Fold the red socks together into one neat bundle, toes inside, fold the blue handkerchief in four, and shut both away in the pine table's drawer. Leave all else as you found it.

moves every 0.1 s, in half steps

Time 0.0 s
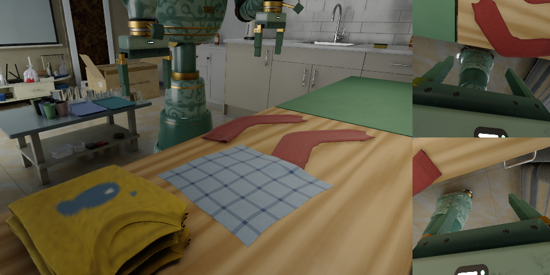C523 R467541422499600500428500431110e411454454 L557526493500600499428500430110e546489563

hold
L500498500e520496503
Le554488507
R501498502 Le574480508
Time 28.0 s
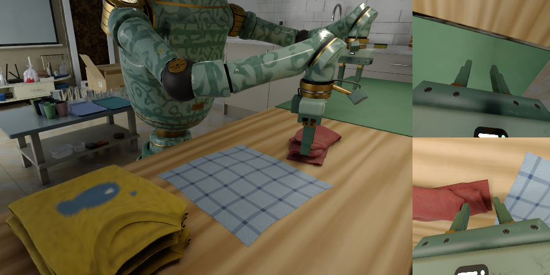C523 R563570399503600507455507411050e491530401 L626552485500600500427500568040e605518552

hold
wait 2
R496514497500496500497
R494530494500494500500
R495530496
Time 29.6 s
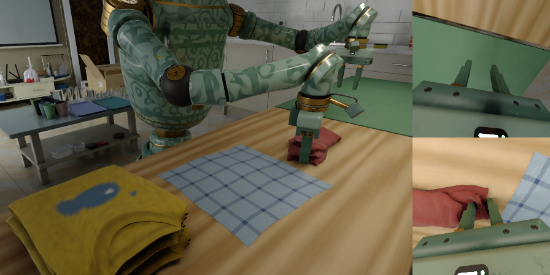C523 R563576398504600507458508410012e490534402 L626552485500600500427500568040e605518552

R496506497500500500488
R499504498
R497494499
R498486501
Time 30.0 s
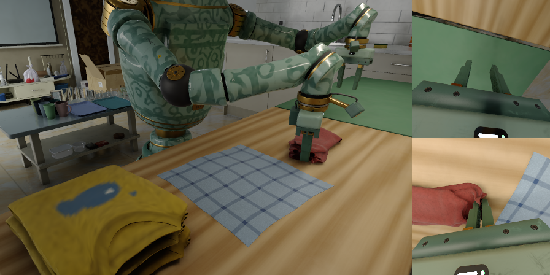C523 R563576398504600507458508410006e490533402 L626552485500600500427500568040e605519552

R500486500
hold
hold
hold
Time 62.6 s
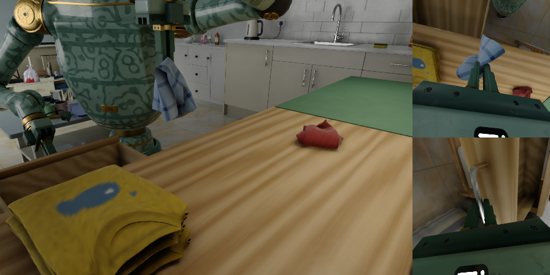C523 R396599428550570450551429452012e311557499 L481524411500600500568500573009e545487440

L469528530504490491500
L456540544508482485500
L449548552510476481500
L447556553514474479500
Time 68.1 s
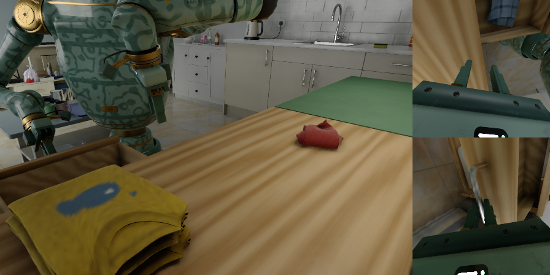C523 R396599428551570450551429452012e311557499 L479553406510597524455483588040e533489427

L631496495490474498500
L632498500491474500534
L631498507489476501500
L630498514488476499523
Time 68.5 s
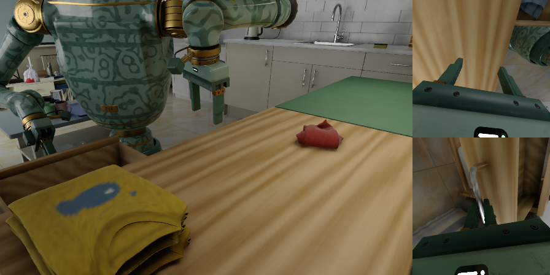C523 R396599428550570450551429452012e311557499 L508552407505598517440489579090e551493449

L629500524488474499500
L628500531488474499512
L626500537488476499500
L625502538488476499500
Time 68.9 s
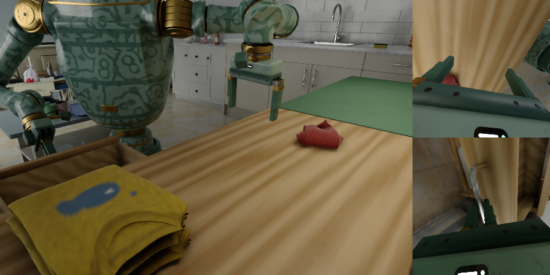C523 R396599428550570450551429452012e311557499 L535552413501600508426495567110e560500474

L625502539490474498500e507532594
L627500538491474500500e501534583
L627502538491478500500e497530570
L624504540491482500500e494526553
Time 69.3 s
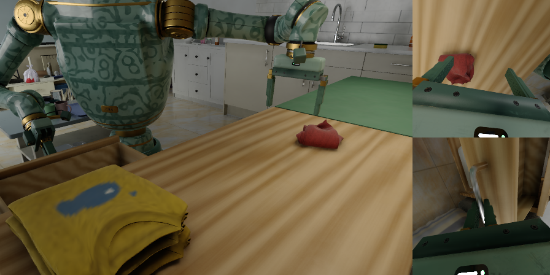C523 R396599428550570450551429452012e311557499 L562552422499600501415499553110e561506492

L616514538495488498500e494524535
L602526534
L571538526
L538544516
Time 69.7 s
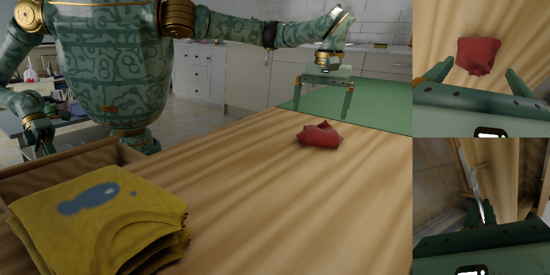C523 R396599428550570450551429452012e311557499 L580558427499600500413499550110e560511497

L517528507
L506508503
hold
hold
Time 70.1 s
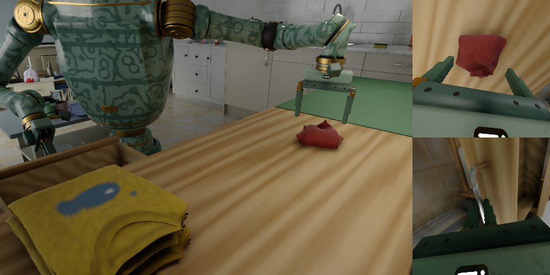C523 R396599428550570450551429452012e311557499 L582561428500600500413500550110e560511498

L503522501
L505544502e497516499
L505554502e496522497
L503552501
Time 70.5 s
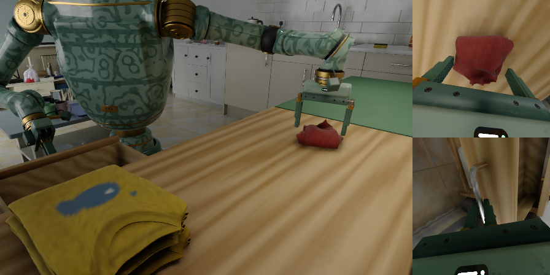C523 R396599428550570450551429452012e311557499 L583571428500600500413500550110e559514497

L501542502
L501530502
L500516500
hold
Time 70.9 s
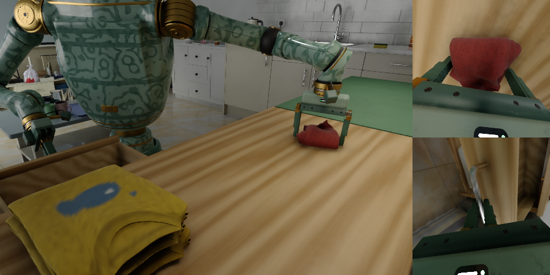C523 R396599428550570450551429452012e311557499 L583577428500600500413500550110e559515497

hold
L501500502500500500460
L501500502501500502460
L501500502501500502460
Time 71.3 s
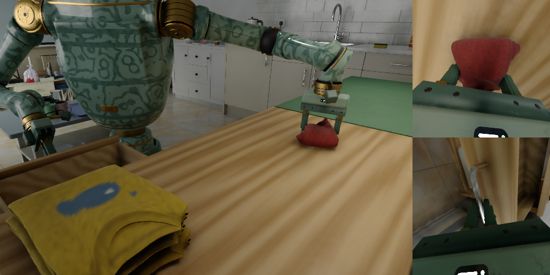C523 R396599428550570450551429452012e311557499 L583576428500600500413500550070e559515497

L498500501500500500490
L498500501500500500490
L500500500500500500490
L500500500500500500490
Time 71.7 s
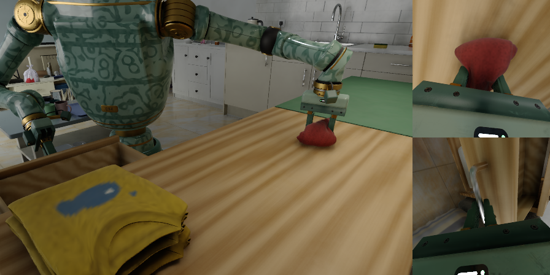C523 R396599428550570450551429452012e311557499 L583576428500600500413500550042e559515497

L500500500500500500490
L501500502500500500490
L501500502498500501496
hold
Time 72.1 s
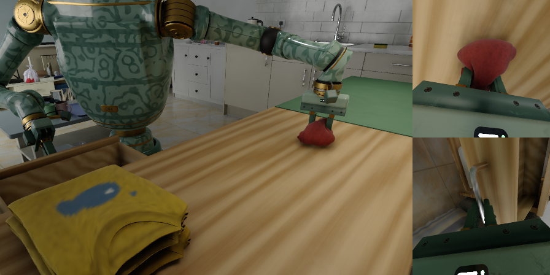C523 R396599428550570450551429452012e311557499 L583577428500600500413500550031e559515497

hold
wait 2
L488472495500500500494
L474444489e504486498
L451430481e504482495
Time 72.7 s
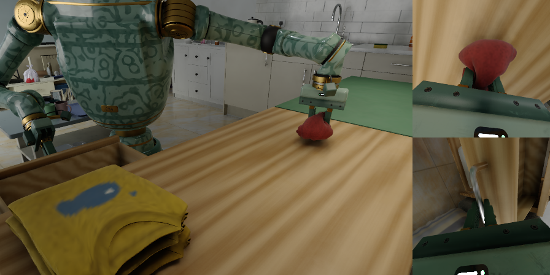C523 R396599428550570450551429452012e311557499 L580571427500600499413500550026e560514497

L428426471502502499500e506476486
L428448471e506480477
L460480485e503490485
L491496496501502502503e501496497
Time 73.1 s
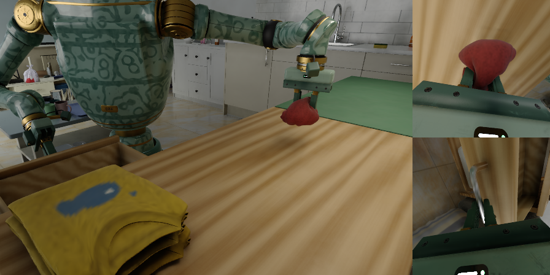C523 R396599428550570450551429452012e311557499 L567560422501600500414501550026e560510494

L500498500
hold
R500500500500500500500 L500500500500500500495
hold
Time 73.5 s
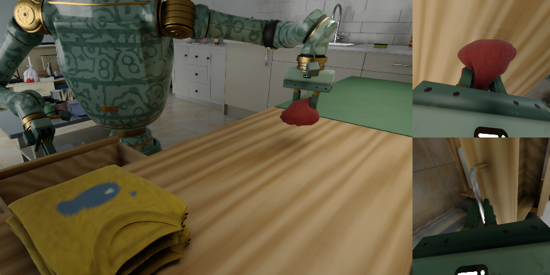C523 R396599428550570450551429452012e311557499 L567560422500600500414500551030e561510494

L501498502
hold
hold
hold
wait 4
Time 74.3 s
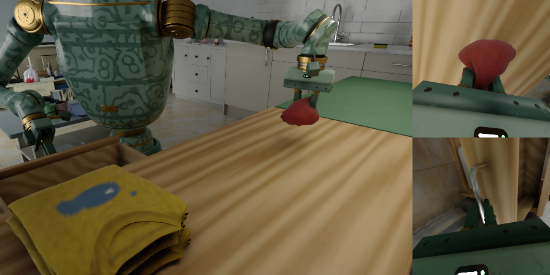C523 R396599428550570450551429452012e311557499 L567560422500600500414500551027e561510494

L469500494
L438500486
L412500479500502500500
L391500474e503486462
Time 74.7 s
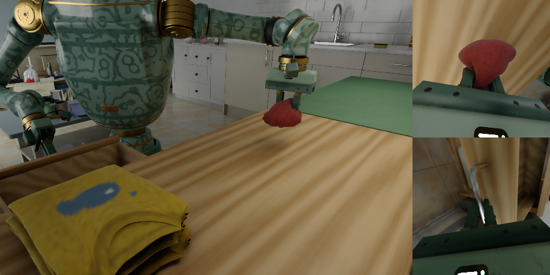C523 R396599428550570450552429452012e311557499 L555560419500600500414500551027e561507492

L378500472500504500500e501484447
L373498470500506500500e500476432
L370500470501506502500
L369502468501506502500
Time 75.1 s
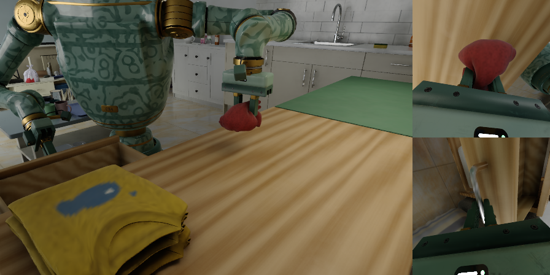C523 R396599428550570450552429452012e311557499 L524561412501600500416501555026e561502477

L369500468499508503500
L370498470499508503500
L370498470499506503500e449456384
L370500470499506503500e437456386
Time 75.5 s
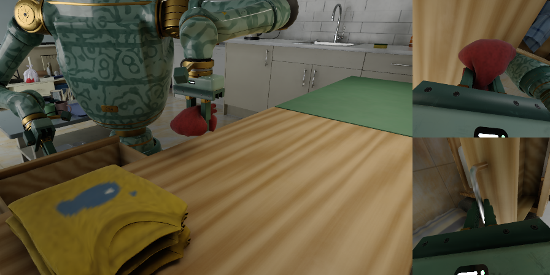C523 R396599428550570450552429452012e311557499 L496561405501600500419501559026e553494452

L369498468498506501500e422466388
L368500469500506500503
L373500470499506503500
L420498482499504503495
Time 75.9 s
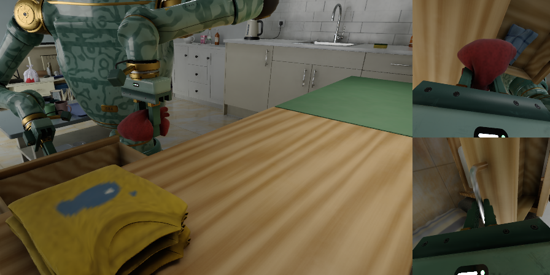C523 R396599428550570450552429453012e311557499 L471561399501600500422501562030e534487429

L474498494
hold
R500498500500500500500 L501500502500500500500
hold
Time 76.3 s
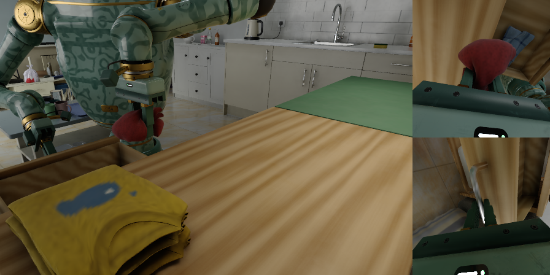C523 R396599428551570450552429453012e311557499 L468561398501600501422500563026e531487426

L493498499500500500492
L468498492
L438498486500502500500
L407498479
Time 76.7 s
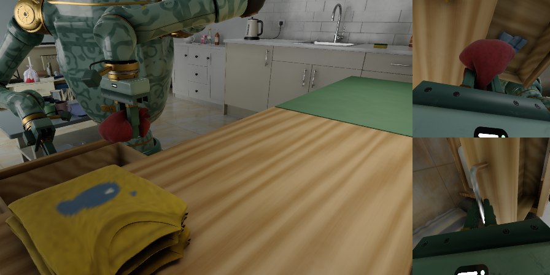C523 R396599428550570450552429453012e311557499 L461561396501600501422500563022e525486422

L389500475498504501500
L378500472498504501508
L373502470499504503500
L370510470499504503500
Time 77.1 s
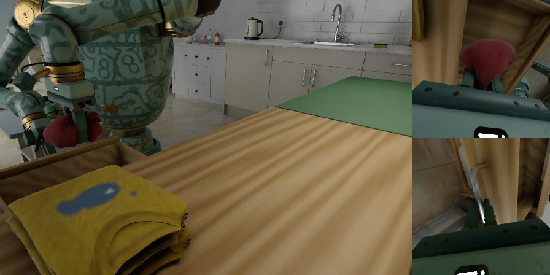C523 R396599428550570450552429453012e311557499 L435562390501600501424500565023e500487412

L378526472499504503500
L405564479497504504500
L435598485496504502500
L468620492496504502500
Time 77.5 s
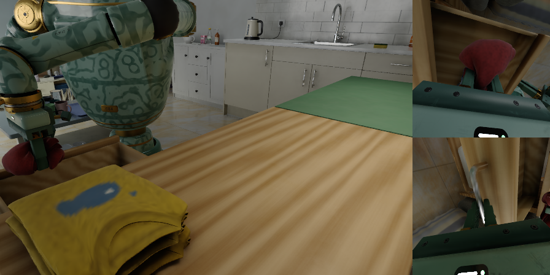C523 R396599428550570450552429453012e311557499 L413575385501600501426500567023e478498409

L492626498
L502618499498502501500e479574511
L503602501e480562513
L503576501e486548512
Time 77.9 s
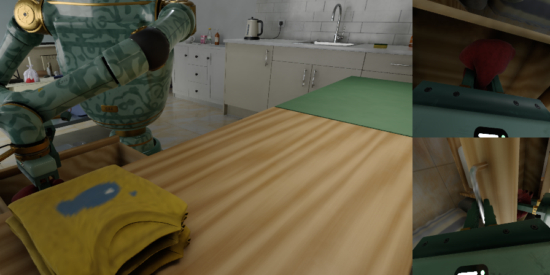C523 R396599428551570450552429453012e311557499 L412602385501600501427500568023e472515411

L504552500
L503526501
hold
hold
hold
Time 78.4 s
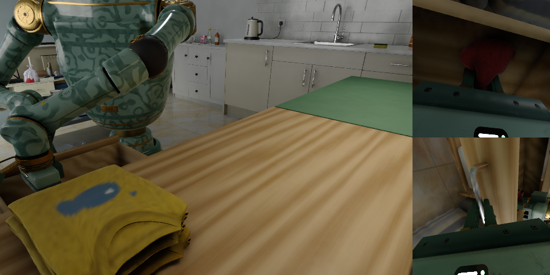C523 R396599428551570450552429453012e311557499 L412607385500600500427500568023e471520413

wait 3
L503502501
hold
hold
L500498500500500500540
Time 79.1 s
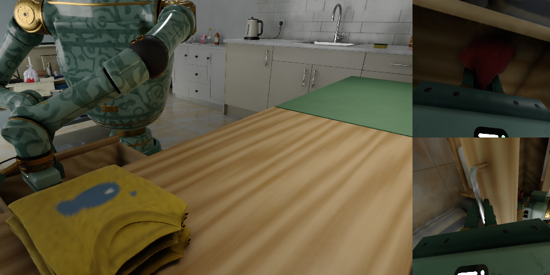C523 R396599428551570450552429453012e311557499 L412607385500600500427500568023e471520413

L500498500500500500540
L500498500500500500540
L498496501500500500539
L498488501
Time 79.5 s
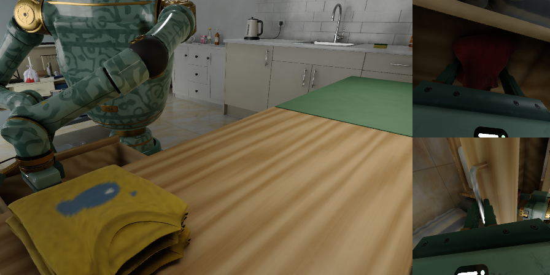C523 R396599428551570450552429453012e311557499 L412607385500600500427500568095e471520413

L501464502
L501436502
L500410500
L500394500
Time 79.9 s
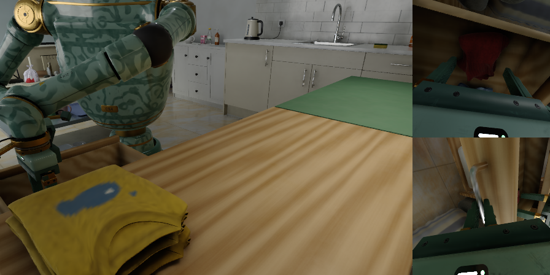C523 R396599428551570450552429453012e311557499 L412594385500600500427500568100e474511410

L508384507e527418490
L523384513
L546396527
L570414542
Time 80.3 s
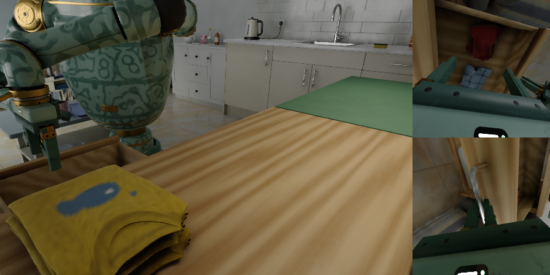C523 R396599428551570450552429453012e311556499 L416573387500600499427500568100e484494409

L587436553
L597454559
L603464561502500499500
L603466561
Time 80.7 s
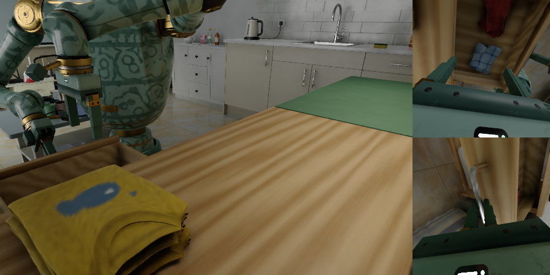C523 R396599428551570450551429453012e311556499 L438559400499600499427500568100e507484414

L595468558
L585472552
L567478541
L551484532
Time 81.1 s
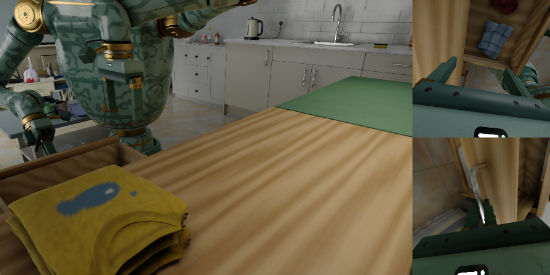C523 R396599428551570450552429453012e311556499 L456553411499600499427500568100e526480424

L527492517
L508498507
hold
hold
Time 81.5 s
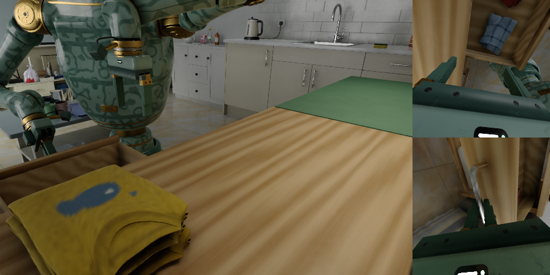C523 R396599428551570450552429453012e311556499 L460552413500600500427500568100e529480426

R510498493 L514498497
R529498473 L541496487
R549500456 L563494482
R562498442 L573496479
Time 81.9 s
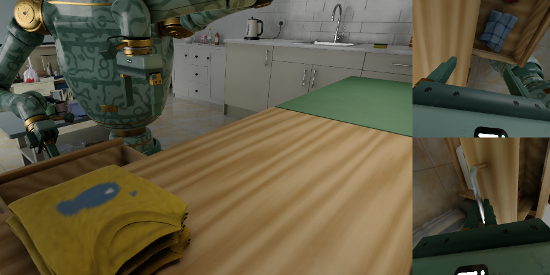C523 R402599422550570450552429452012e317561493 L467551411500600500427500568100e536482431

R568498436 L575496478
R572498434 L574494476
R572498434 L574494476
R570498435 L575494478
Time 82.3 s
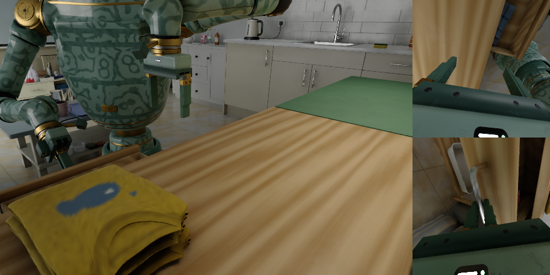C523 R418599408550570450552429452012e333566479 L484550406500600500427500568100e546486442

R570498435 L569496481
R570498435 L559496482
R564498441 L541496487
R551498452
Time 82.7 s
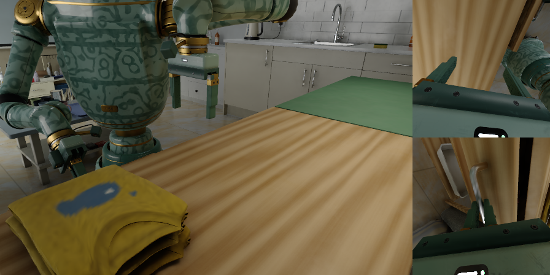C523 R432599395551570450552429452012e349566466 L496549403500600500427500568100e552489450

R539498463
R529498473 L498500501
R520498482 L500500500
R512498489498500501500
